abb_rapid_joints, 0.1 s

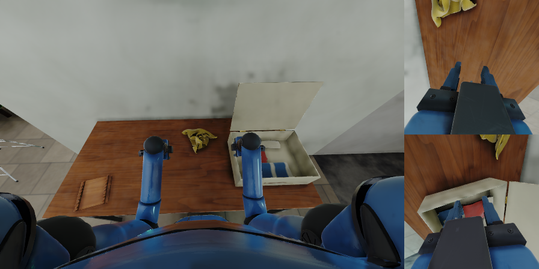R joints -1 1 127 0 -106 -89, 478 -207 216, 37 0 -93, 93 1 37, 49. L joints -8 1 127 -3 -106 -83, 477 175 215, 37 0 -93, -93 -1 -37, 49. Torso joints 756. Base. Camera 106 1 873, 59 -3 -80, -4 -100 0
T_ROB_R: MoveAbsJ [-1.1,0.6,127.2,-0.4,-106.1,-89.3], vmax, fine, tool0;
T_ROB_R: g_MoveTo 49.2;
T_ROB_L: MoveAbsJ [-7.9,0.8,127.0,-3.2,-106.0,-83.0], vmax, fine, tool0;
T_ROB_L: g_MoveTo 49.0;
Set_torso [755.9];
Set_base [0.0,0.0,0.0];

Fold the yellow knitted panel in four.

T_ROB_R: MoveAbsJ [-0.8,0.5,127.3,-0.1,-106.0,-89.5], vmax, fine, tool0;
T_ROB_L: MoveAbsJ [-8.3,0.8,127.2,-3.5,-106.1,-82.8], vmax, fine, tool0;
Set_base [15.5,36.5,0.1];
